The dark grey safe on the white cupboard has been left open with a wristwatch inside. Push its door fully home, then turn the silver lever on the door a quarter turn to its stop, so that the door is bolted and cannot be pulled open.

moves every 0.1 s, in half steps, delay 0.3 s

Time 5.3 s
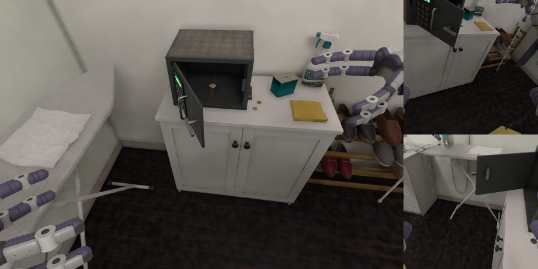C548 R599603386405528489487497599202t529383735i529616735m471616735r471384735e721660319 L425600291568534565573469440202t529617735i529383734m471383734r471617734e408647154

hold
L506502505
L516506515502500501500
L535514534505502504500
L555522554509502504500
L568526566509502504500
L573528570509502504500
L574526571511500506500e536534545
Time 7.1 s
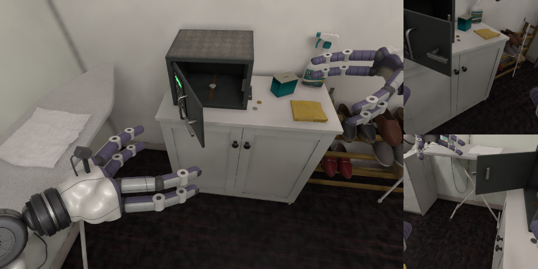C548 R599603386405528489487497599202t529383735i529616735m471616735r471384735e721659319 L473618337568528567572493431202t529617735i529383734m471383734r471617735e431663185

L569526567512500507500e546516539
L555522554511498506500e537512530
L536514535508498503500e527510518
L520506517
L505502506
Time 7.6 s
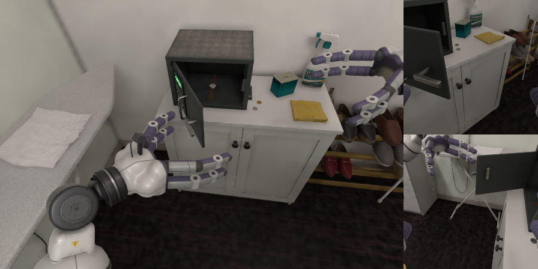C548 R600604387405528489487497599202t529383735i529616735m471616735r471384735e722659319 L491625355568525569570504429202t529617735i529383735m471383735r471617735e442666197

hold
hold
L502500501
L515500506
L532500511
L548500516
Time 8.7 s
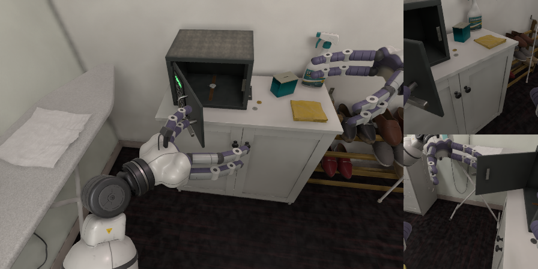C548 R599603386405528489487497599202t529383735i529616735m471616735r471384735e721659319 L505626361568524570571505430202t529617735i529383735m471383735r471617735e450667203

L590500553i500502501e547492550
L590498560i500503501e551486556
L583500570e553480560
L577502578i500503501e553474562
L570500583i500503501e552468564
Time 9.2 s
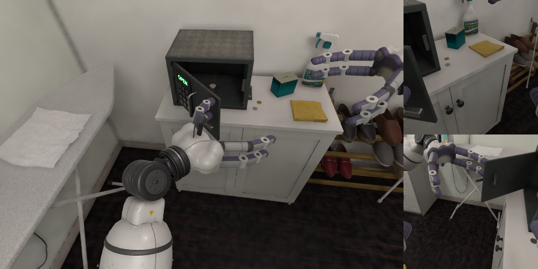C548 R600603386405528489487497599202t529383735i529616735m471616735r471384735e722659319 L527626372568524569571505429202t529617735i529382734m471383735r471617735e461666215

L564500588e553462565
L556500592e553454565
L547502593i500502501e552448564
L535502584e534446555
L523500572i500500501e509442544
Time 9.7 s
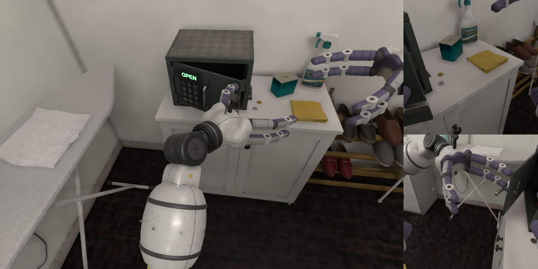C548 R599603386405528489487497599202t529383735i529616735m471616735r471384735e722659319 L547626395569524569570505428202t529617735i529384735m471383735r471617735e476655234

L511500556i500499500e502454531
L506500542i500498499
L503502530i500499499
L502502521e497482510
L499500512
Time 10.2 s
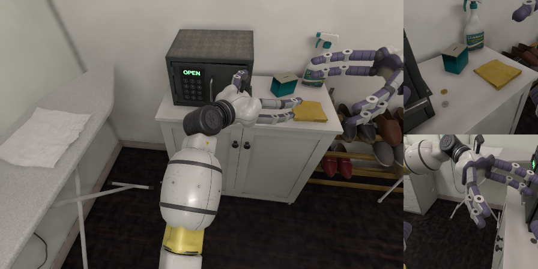C548 R599603386405528489487497599202t529383735i529616735m471616735r471384735e721659319 L555626414569524569570505428202t529617735i529384735m471383735r471617735e482641246

Li500496499
Li500494498
R500500500 Li500493498
L502502504i500492497
L516510495i500491497
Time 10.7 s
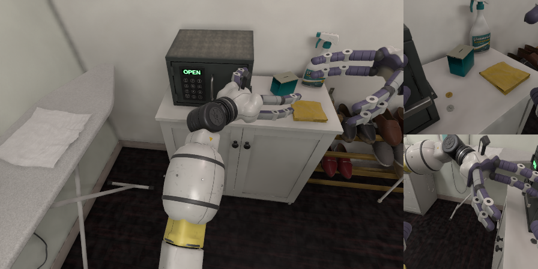C548 R600603386405528489488497599202t529383735i529616735m471616735r471384735e721660319 L555626417566523571572506431202t529617735i529388736m471383735r471617735e481640246

L531522486i500491497
L530538487i500495498
L518546493i500502501
R500500500 L504548498i500504501
L496544499
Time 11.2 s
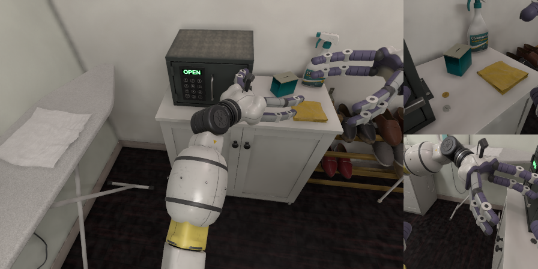C548 R600603386405528489488497599202t529383735i529616735m471616735r471384735e721660319 L560629415567524570571506430202t529617735i529379733m471383735r471617735e483643245

L490540500
L483538502
L478532503
L475530504
L475520504e501504498
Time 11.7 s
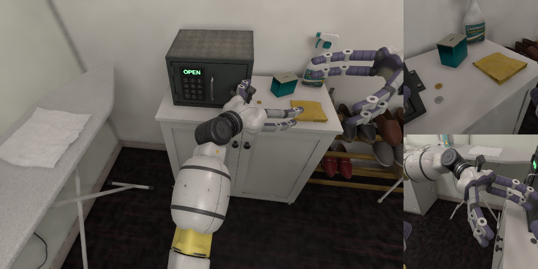C548 R600603386405528489488497599202t529383735i529616735m471616735r471384735e721660319 L559642415568524570571506430202t529617734i529383734m471384735r471617735e484647243

L474512505
L472506504
L471502506m500495498
L476502505i500499500m500491497
Li500496499m500487495
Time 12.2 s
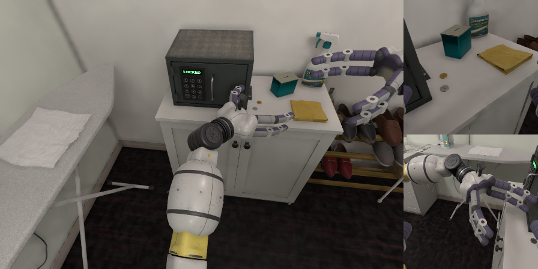C548 R600603386405528489488497599202t529383735i529616735m471616735r471384735e722660319 L554647416568524569570506429202t529617735i529383734m471389737r471617735e483648242

Li500494498m500484494
R499500502 Li500493497m500482493
L489502504i500492497m500480492
L506502499m500478491
L522500487i500491496m500476490
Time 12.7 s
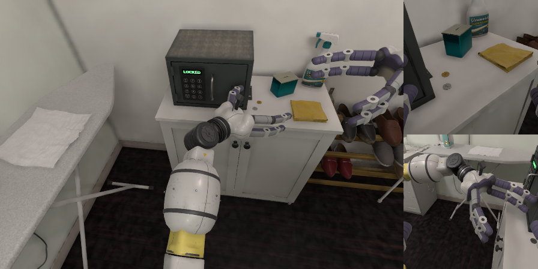C548 R600603386405528489488497599202t529383735i529616735m471616735r471384735e721660319 L552647416569524569570506428202t529617735i529388736m471394738r471617735e483647242

L521494466i500496498m500479491
R498500499 L509484442i500502501m500486494
L497478420i500504502m500495498e462550447
L493478412m500508504e462550441
R500500500 L493482422m500513506e464538451
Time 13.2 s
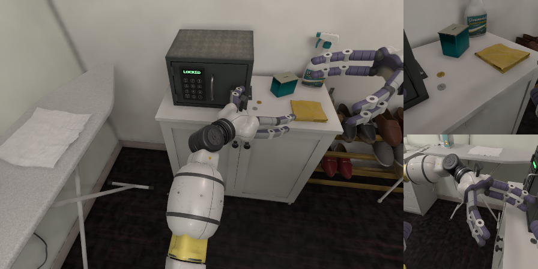C548 R599603387404527489487497599202t529383735i529616735m471616735r471384735e721660319 L555645409567525570572506430202t529617735i529380733m471370729r471617735e479653237

L495486444m500513505e474522465
L498492469m500507503e485510484
R500500500 Lm500503501e497500498
L501500498
hold
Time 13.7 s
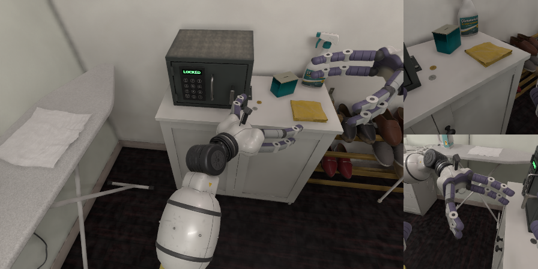C548 R599603387404527489488497599202t529383735i529616735m471616735r471384735e721660319 L553641392566524571572506431202t529617735i529383735m471381734r471617735e471662225

hold
hold
hold
hold
hold
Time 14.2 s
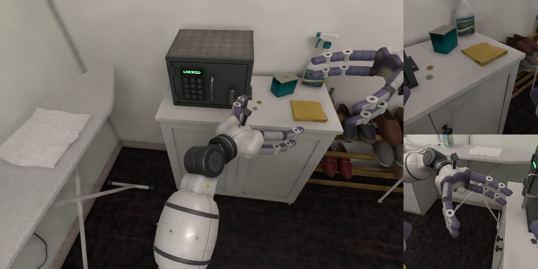C548 R599603386405528489488497599202t529383735i529616735m471616735r471384735e721660319 L554641391567524570571505430202t529617735i529383735m471383734r471617735e471662225

hold
hold
hold
hold
hold
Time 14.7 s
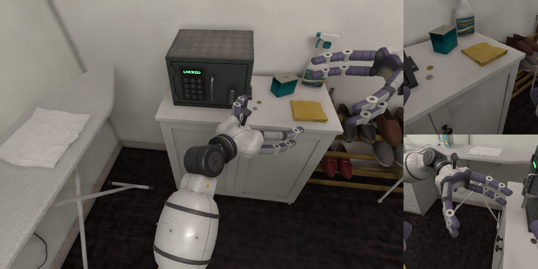C548 R599603386405528489488497599202t529383735i529616735m471616735r471384735e721660319 L554641391567524570571505430202t529617735i529383735m471383734r471617735e471662225

hold
hold
hold
hold
hold
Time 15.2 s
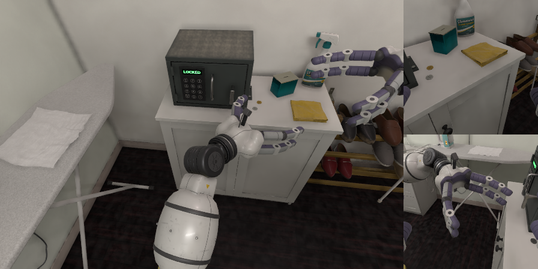C548 R599603386405528489488497599202t529383735i529616735m471616735r471384735e721660319 L554641391567524570571505430202t529617735i529383735m471383734r471617735e471662225

done
